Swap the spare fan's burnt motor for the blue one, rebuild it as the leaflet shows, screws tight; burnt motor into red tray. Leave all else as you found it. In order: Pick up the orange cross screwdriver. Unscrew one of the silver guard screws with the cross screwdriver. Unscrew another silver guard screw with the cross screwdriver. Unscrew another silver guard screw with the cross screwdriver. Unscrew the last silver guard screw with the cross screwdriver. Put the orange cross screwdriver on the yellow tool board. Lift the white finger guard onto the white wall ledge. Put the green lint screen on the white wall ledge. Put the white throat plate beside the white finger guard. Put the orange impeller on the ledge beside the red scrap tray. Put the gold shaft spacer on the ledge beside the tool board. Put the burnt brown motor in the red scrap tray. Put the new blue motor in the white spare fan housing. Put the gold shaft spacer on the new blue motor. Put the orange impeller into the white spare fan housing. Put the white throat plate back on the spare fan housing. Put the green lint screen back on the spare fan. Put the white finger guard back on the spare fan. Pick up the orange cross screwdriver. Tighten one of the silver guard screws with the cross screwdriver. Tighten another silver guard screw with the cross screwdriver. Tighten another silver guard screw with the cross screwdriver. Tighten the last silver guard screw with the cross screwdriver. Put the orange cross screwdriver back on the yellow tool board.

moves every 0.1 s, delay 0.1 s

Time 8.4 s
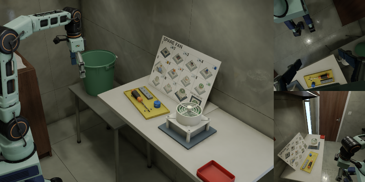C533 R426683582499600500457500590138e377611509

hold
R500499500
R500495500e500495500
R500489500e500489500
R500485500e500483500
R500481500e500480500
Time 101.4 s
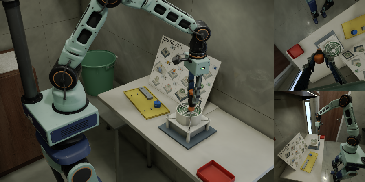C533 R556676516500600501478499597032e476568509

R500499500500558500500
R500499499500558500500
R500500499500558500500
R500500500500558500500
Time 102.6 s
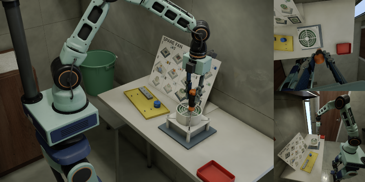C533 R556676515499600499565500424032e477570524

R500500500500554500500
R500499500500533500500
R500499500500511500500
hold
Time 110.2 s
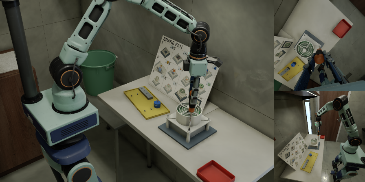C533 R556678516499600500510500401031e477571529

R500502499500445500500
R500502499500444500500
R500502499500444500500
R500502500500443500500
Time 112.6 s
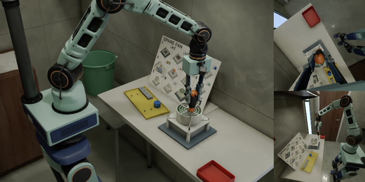C533 R556677516500600501410500455031e478570499

R500502499500444500500
R500502499500444500500e504506481
R500502500500448500500
R500502500500468500500
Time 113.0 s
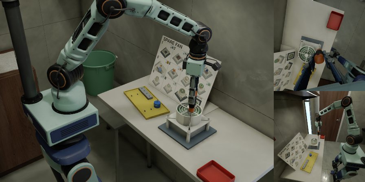C533 R556677516500600501475501403031e479571492

R500502500500488500500
hold
hold
R500497500500502500500
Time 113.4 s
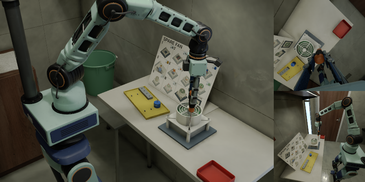C533 R556677516500600501503501400031e479572490

R501492500500508500500
R504491502500527500500
R509494505500547500500
R516497510500555500500
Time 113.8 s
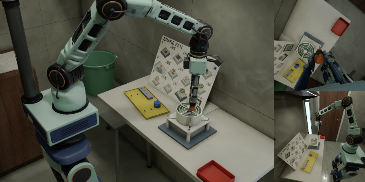C533 R556675516499600501483501401031e479572492

R522498514500557500500
R526498518500557500500
R528499520500557500500
R528500522500557499500
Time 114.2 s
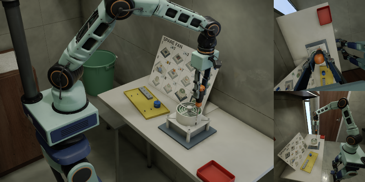C533 R565674522499600501415500448031e485575500

R527501524500557499500
R523502523500557499500
R520503520500557499500
R514502515500558499500
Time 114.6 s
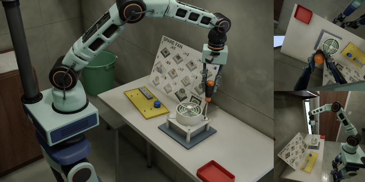C533 R577674532499600502405499532031e494582510

R509501510500558500500
R505500505500557500500
R501501501500557499500
R500500500500558499500
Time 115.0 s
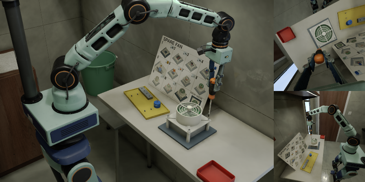C533 R581675537500600501464499593031e497586519

R499500500501557500500
R500501500500556500500
R500501499500557500500e499501509
R500500500500557500500
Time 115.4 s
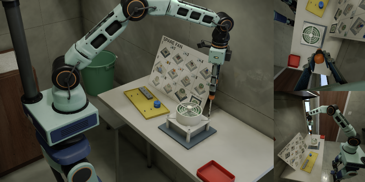C533 R581676537500600500549499587031e496585524

R500500499500558500500
R500501500500558500500
R499501500500557500500
R499501500500557500500
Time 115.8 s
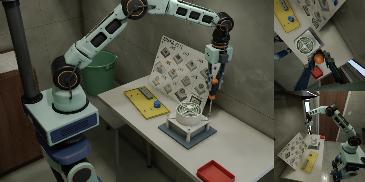C533 R581676536500600500598500518031e496586529

R500501500500557500500
R500501500500557500500
R500500501500557500500
R499501501499557500500
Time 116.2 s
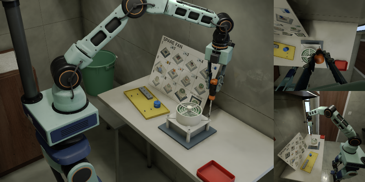C533 R581676536499600500577501436031e496588534

R499501500499553500500
R500500500500533500500
R500499500500511500500
hold
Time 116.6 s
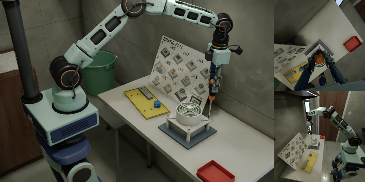C533 R581677537499600500516500401031e495590538

R500500500
R500500500500500500500
hold
hold
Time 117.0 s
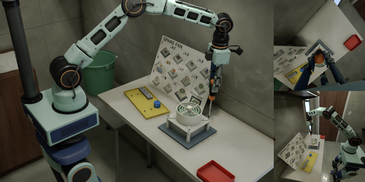C533 R581677537499600500514500401031e495590538

R500500500
hold
hold
R500502500
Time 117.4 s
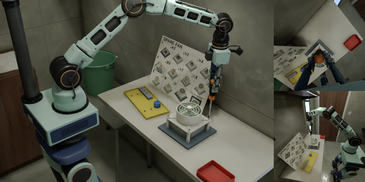C533 R581677537499600500514500401031e495590538

R501503499
R501503499
R500503500
hold
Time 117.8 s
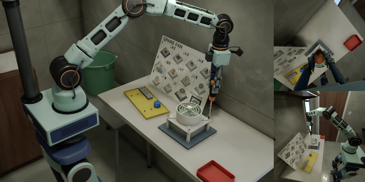C533 R581678536499600500514500401031e496591538

R500502500
hold
hold
hold
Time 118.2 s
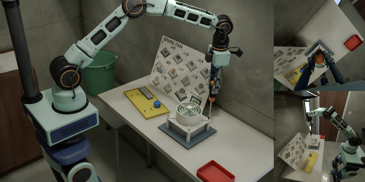C533 R581678536499600500514501401031e496591538

R500502500500476500500
R500503500500451500500
R500503499500442500500
R501503499500440500500
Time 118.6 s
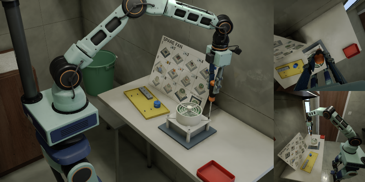C533 R581678537499600500548500412031e496590537

R501502499500441500500
R501502500500441500500
R501502500500441500500
R501502500500442500500
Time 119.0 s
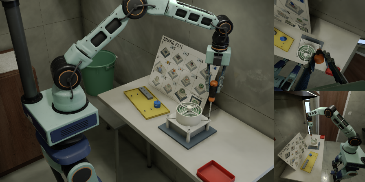C533 R581679536500600500599500484031e496588531

R501502500501441500500
R501502500501441500500
R501502500500441500500e502498483
R500502501500442500500
